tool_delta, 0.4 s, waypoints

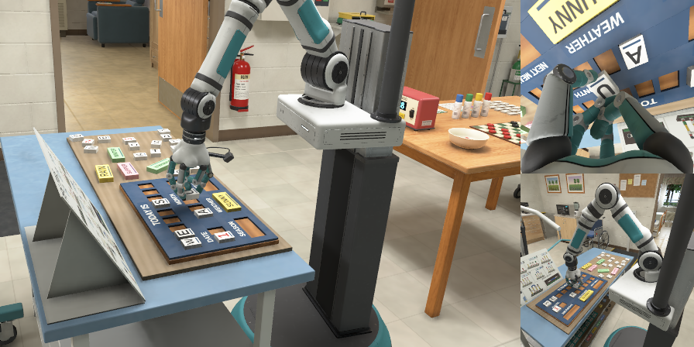R -156 605 1354, -10 99 4, -80 -5 -59, 35, tips 0 -37 147, -20 7 93, 11 17 148, -12 16 148, 13 4 122. Base. Camera 684, 3 37 93, 100 -7 0

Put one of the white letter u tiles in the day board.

R516484509500500518485t500511496i500500500m497492496r503492496l501501499 B500500500
